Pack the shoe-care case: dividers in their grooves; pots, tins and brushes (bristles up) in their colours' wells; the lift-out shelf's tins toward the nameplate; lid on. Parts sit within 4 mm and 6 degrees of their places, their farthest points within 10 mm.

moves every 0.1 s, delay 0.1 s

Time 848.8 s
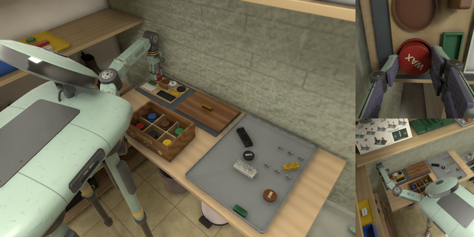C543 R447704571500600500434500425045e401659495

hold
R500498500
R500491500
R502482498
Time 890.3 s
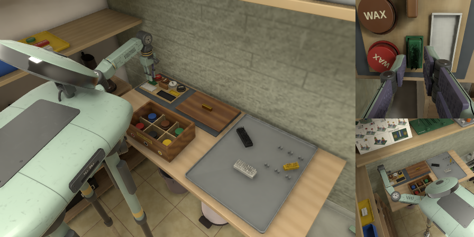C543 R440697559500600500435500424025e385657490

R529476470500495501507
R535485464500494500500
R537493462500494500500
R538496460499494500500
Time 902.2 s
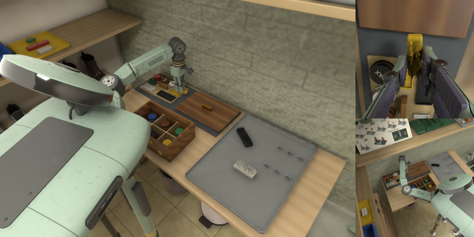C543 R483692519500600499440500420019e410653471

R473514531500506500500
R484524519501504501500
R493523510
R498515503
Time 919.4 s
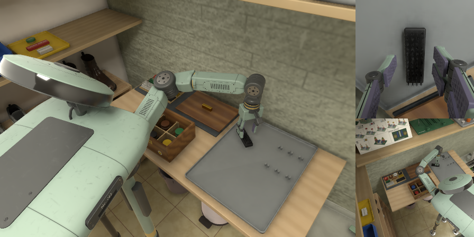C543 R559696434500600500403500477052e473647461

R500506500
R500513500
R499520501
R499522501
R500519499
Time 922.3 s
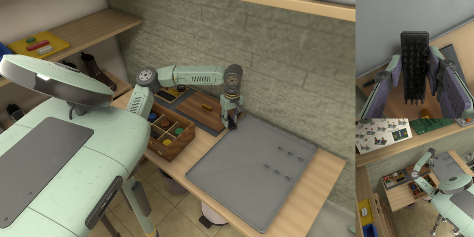C543 R540694452501600500406500465035e451646469

R459495539500492501500
R458498539500492501500
R459499539500492500500
R459499539500492500500
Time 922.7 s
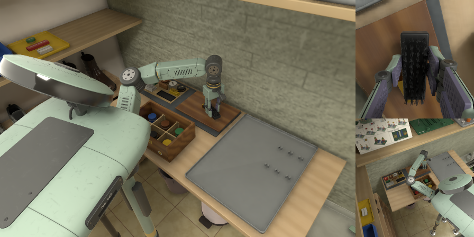C543 R522692468500600499411500454035e433646472

R459499538500492501500
R460500538501492501500
R460500539501492500500
R459500539500492500500
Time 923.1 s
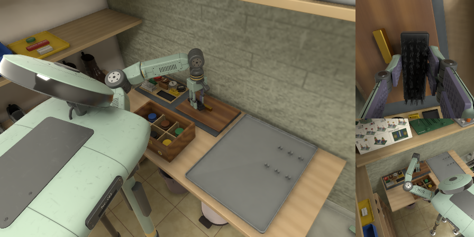C543 R504692485500600500417500444035e416647471

R459500539500493501500
R459499539500492501500
R460499538500492500500
R460500538501492500500
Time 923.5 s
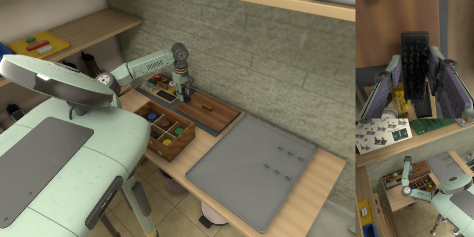C543 R487692502500600499424500435035e404649469

R459502538501492501500
R461504536501493501500
R472514527500495500500
R483524517500497500500
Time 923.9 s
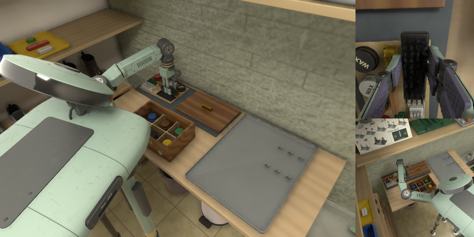C543 R469693517500600499432500427035e397651467

R493523507
R498516502501499500500
R500507500
hold
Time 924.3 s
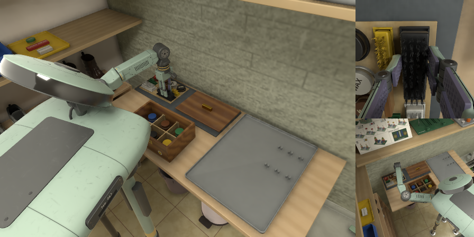C543 R465701522500600500434500425035e395656467

hold
R500503500
R500507500
R500509500
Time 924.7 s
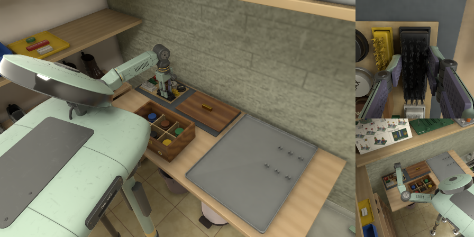C543 R465703522500600500435500424035e394656467

R500508500
hold
hold
hold
R500501500500500500510
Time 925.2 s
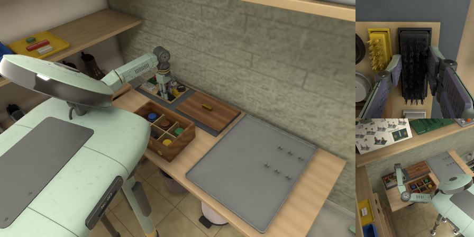C543 R465705522500600500435500424035e394657467

R500501500500500500506
R500500500
hold
R500497500
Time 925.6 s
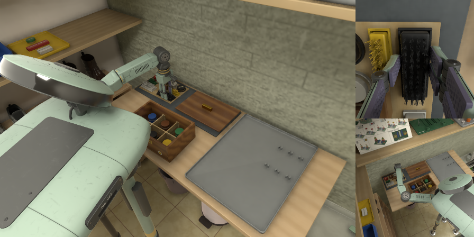C543 R465705522500600500435500424041e394658467

R500492500
R500484500
R500475500
R497470508
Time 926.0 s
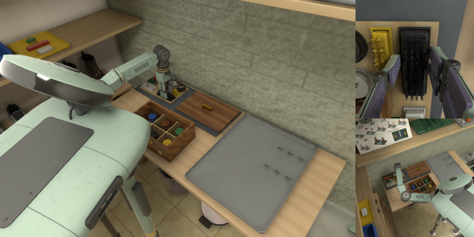C543 R465702522500600500435500424041e394656467

R493469523
R489474537500500500483
R487483545
R487497541
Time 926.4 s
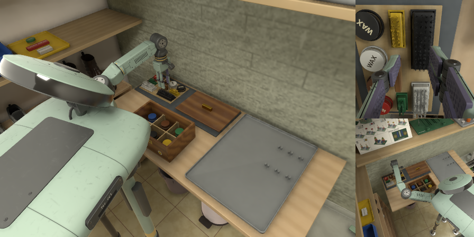C543 R462689531501600500435500424041e401650468

R490513532
R494520519
R497517508
R499510502
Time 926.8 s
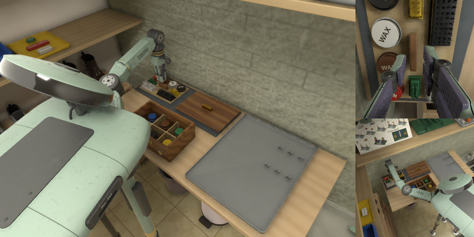C543 R458692544501600499435500424024e409652471

R500504500
hold
hold
R500506500
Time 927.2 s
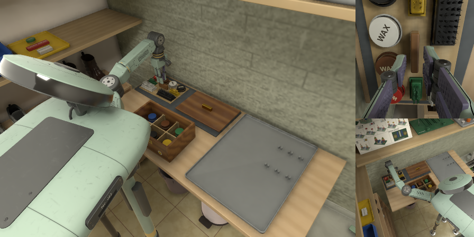C543 R457695545500600500435500424024e409654471

R500512500
R500518500
R500520501
R500518500
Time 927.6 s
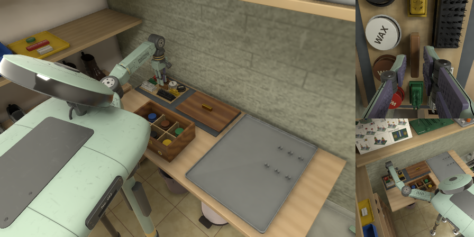C543 R457699545500600500435500424024e407656472

R500513500
R500506500
R500502500
hold
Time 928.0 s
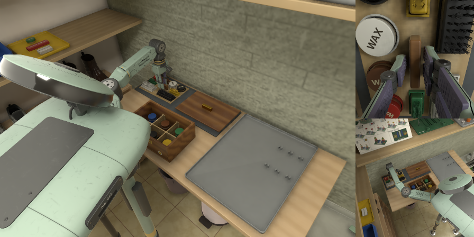C543 R457705545500600500435500424024e406659472

R500500500500500500482
hold
hold
hold
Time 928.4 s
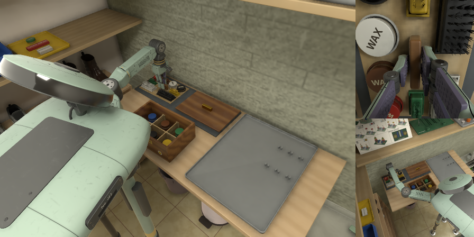C543 R457705545500600500435500424015e406659472

hold
hold
hold
hold
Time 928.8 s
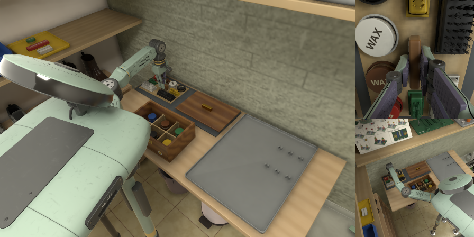C543 R457705545500600500435500424014e406659472

hold
hold
R500491498500499500500
R499482496500496500500
R498474491500490500500
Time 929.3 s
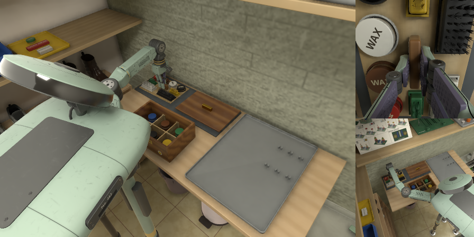C543 R457704545500600500435500424013e406658472

R497469486500485500500
R496470483500482500500
R495473483500481500500
R495477483500481500500
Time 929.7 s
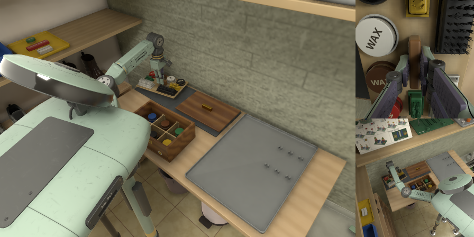C543 R456693540500600500452500412013e403652469

R496478483499482500500
R498479484499481500500
R499481484500481500500
R500484484500481500500
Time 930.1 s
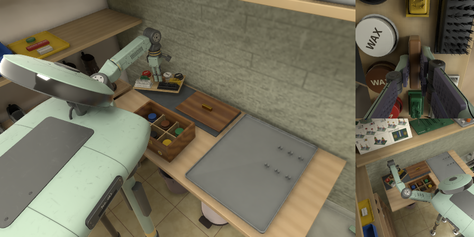C543 R455684533500600500479500402013e399646466

R500486484500481500500
R501489483500481500500
R500491481500480500500
R501493480500481500500
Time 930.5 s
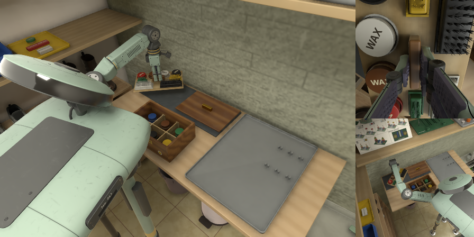C543 R455678526500600500507500400013e395642462

R501494480500481500500
R501495479499481499500
R500496478499481499500
R501497478500481500500
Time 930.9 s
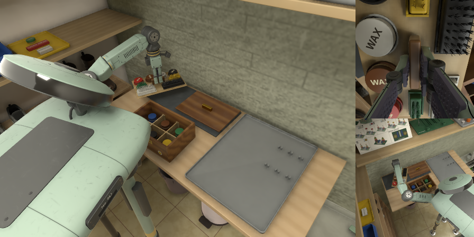C543 R455676517500600500536500407013e390639458

R501497478500481501500
R501497478500481500500
R501497478500481500500e490498492
R500497478500481500500e490505496
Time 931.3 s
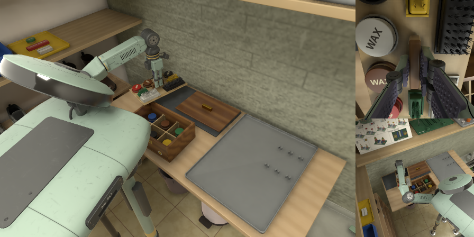C543 R456676507500600500561500421013e386635453

R500497479499481500500
R501497478499481500500e492498493
R501496477500481500500e492503496
R501497478500481500500e492502495
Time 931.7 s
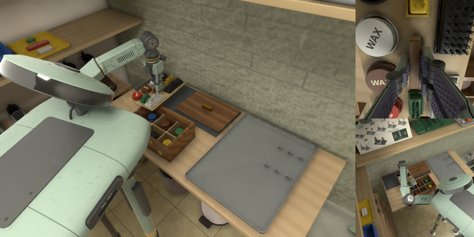C543 R456675498500600500581500442013e382635450

R501498479500481500500
R501497478500480500500e493494491
R501496477500480500500e493503496
R500497478499481500500e494502496
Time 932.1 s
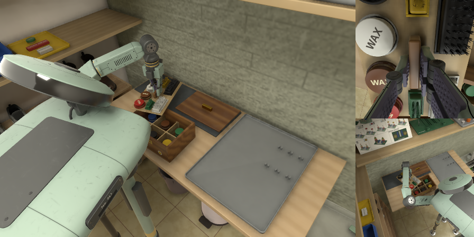C543 R457675488500600501595500468013e379634447

R501498478499481500500e494496492
R501497478500481500500e495499495
R501497478500481500500e495501496
R501497478500481500500e495496492
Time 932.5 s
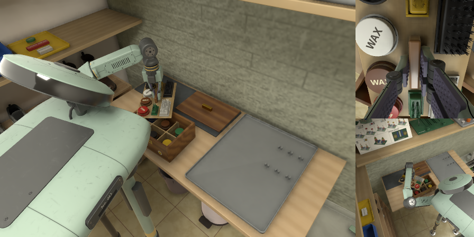C543 R457674479500600501600500496013e376634445

R501497478500481500500e496497494
R501497478500481500500e496502498
R501497478499481500500e496500496
R501497478499481500500e497502498
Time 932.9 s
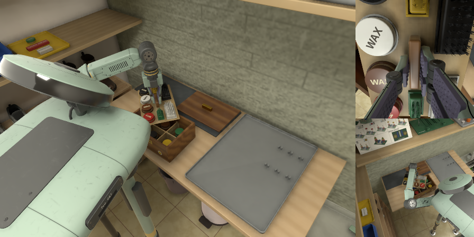C543 R457673470500600501597500525013e374634443

R501497478500481500500e497500497
R501497478500481500500e497498496
R500498478499481500500e497500498
R501499478499481500500e498503500
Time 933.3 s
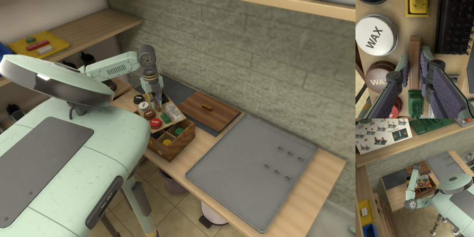C543 R458673460500600501586500551013e372634441

R501502480500481500500e498506503
R501510482500484500500e497506501
R500517486500488500500
R500517492499493500500
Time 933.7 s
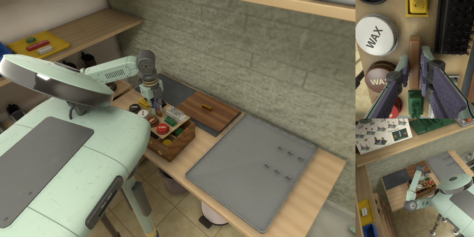C543 R458675451500600501569499573013e371636441

R500512497
hold
R500501500
hold
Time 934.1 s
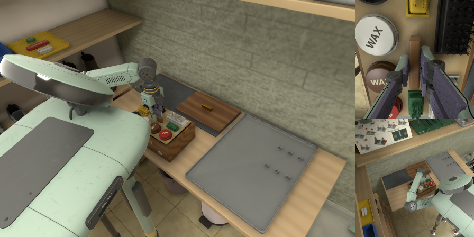C543 R458681449500600500564500577013e370637440

hold
R500501500
R500504500
R500506500
R500506500
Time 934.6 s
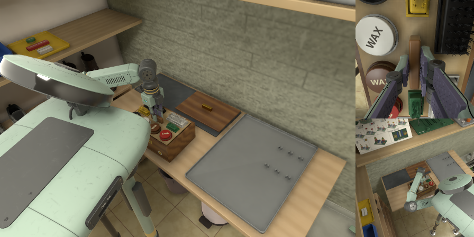C543 R458682449500600500564500577013e370637440

hold
hold
hold
R500505500
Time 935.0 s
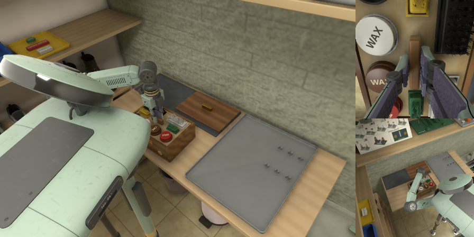C543 R458684449500600500564500577013e370638441

R500512500
R500516500
R500515500
R500512499
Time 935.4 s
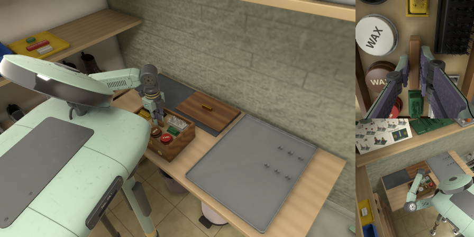C543 R458688449500600500564500577013e369639441

R500507499
R500503500
hold
hold
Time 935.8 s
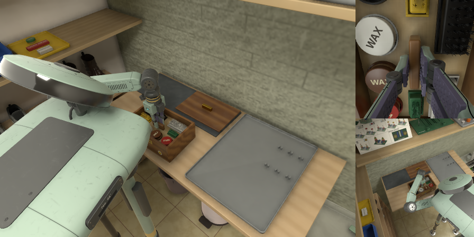C543 R458692449500600500564500577013e369640441

R500502500500499500510
R500502500500499500507
hold
hold
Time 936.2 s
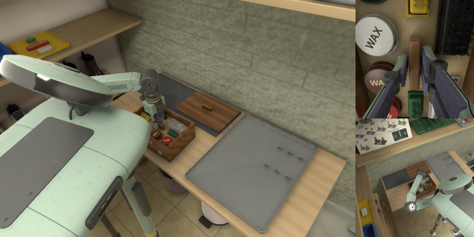C543 R458693449500600500564500577021e369640441

R500497500
R500492500
R500484500e502496500
R500475500e503494499
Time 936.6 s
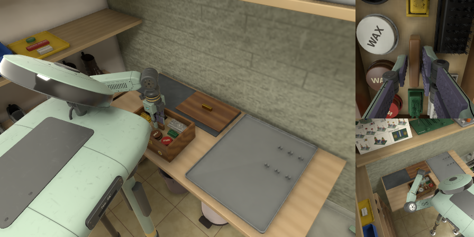C543 R458691449500600500563500577021e369640441

R508472505e511488504
R523474515500501500500e526485515
R537482523500501500511e538488527
R543492528501501501500e545501537
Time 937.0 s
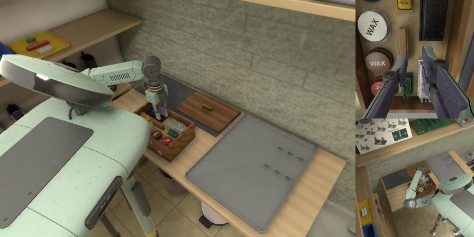C543 R465679453500600500564500577021e374635444

R546499530501501500500e548508539
R548504530e547506532
R547506529500501500500e546501524
R547507529
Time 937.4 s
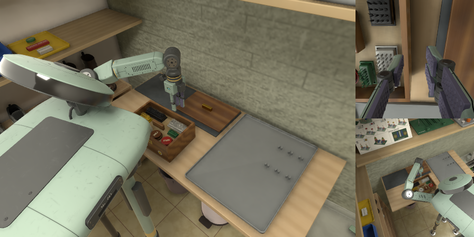C543 R484679466500600499565501576032e394636459

R546509530501501499500
R546510530
R546512530501501499500
R545513529501501499500
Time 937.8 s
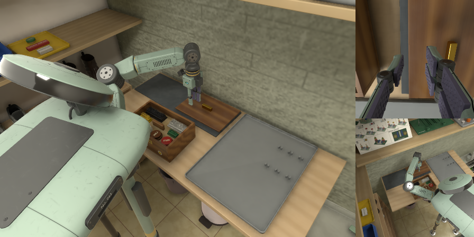C543 R504683478499600499566501575032e414637466

R539518525501501499500
R526525517
R514526510
R505520504
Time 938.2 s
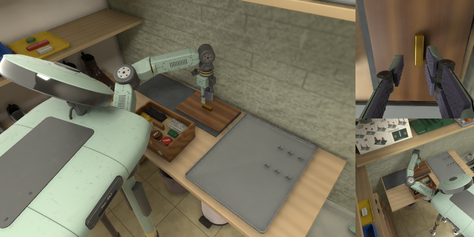C543 R518691487499600499567501574032e430641470

R502511501
R500505500
Re499503501
hold
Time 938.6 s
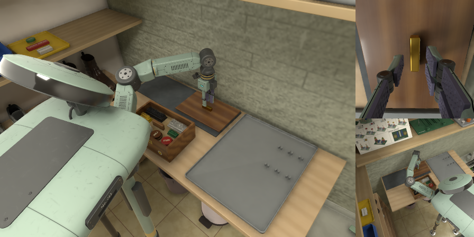C543 R519695488500600500567500574032e431644471

hold
R500504500
R501509500
R501515500
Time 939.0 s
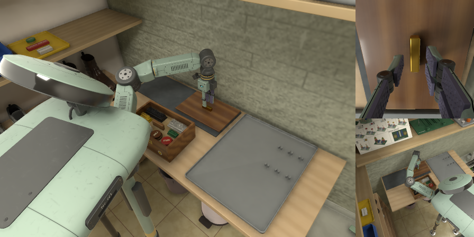C543 R519697488500600500567500574032e430644471

R500516500
R499514500
R500511500
R500506500
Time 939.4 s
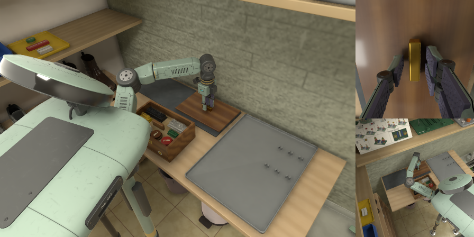C543 R519703488500600500567500574032e430647472

hold
hold
R500500500500501500476
hold
hold
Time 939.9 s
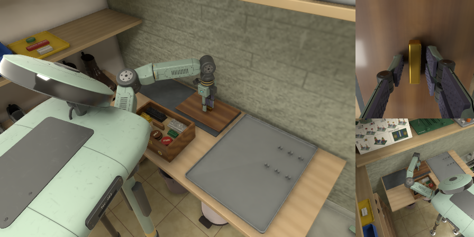C543 R519704488500600500567500574032e430648472

hold
hold
hold
hold
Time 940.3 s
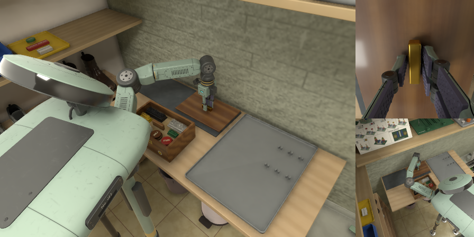C543 R519704488500600500567500574018e430648472

hold
hold
hold
hold
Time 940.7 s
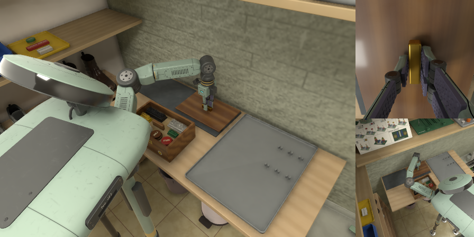C543 R519704488500600500567500574016e430648472

hold
R500495500
R500489500
R500482500
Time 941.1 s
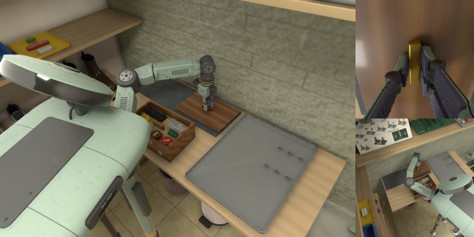C543 R519704488500600500567500574016e430648472

R500477500
R500468500
R501461500
R501455499
